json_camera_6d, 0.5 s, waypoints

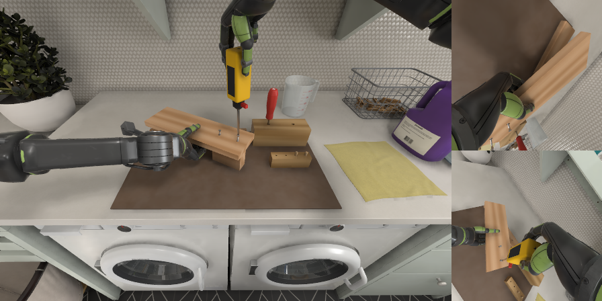R 23 -181 403, 3 75 66, -41 -59 69, 35, tips 8 20 124, 24 69 125, 7 72 125, -10 43 56, -22 42 51. L -91 -60 591, 42 -61 67, 18 -67 -72, 12, tips 15 -32 124, 24 -61 126, 4 -58 124, -13 -55 121, -27 -56 109. Base. Head 0 41. Camera 438, 0 -75 -66
{"right": {"position": [0.023, -0.181, 0.403], "rotation": [-0.909, 0.299, -0.290, -0.415, -0.595, 0.688], "gripper": 0.035, "thumb": [0.008, 0.020, 0.124], "index": [0.024, 0.069, 0.125], "middle": [0.007, 0.072, 0.125], "ring": [-0.010, 0.043, 0.056], "little": [-0.022, 0.042, 0.051]}, "left": {"position": [-0.091, -0.060, 0.591], "rotation": [-0.889, -0.425, 0.170, 0.180, -0.666, -0.724], "gripper": 0.012, "thumb": [0.015, -0.032, 0.124], "index": [0.024, -0.061, 0.126], "middle": [0.004, -0.058, 0.124], "ring": [-0.013, -0.055, 0.121], "little": [-0.027, -0.056, 0.109]}, "base": [0.000, 0.000, 0.000], "head": [-0.001, 0.719]}

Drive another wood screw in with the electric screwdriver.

{"right": {"position": [0.023, -0.172, 0.413], "rotation": [-0.911, 0.297, -0.286, -0.410, -0.588, 0.697], "gripper": 0.020, "thumb": [0.018, 0.058, 0.111], "index": [0.022, 0.052, 0.120], "middle": [0.006, 0.053, 0.118], "ring": [-0.011, 0.043, 0.056], "little": [-0.022, 0.042, 0.051]}, "left": {"position": [-0.092, -0.061, 0.591], "rotation": [-0.888, -0.431, 0.162, 0.188, -0.659, -0.728], "gripper": 0.000, "thumb": [0.014, -0.056, 0.115], "index": [0.020, -0.042, 0.118], "middle": [0.004, -0.055, 0.123], "ring": [-0.012, -0.053, 0.120], "little": [-0.027, -0.056, 0.109]}, "base": [0.000, 0.000, 0.000], "head": [-0.004, 0.719]}
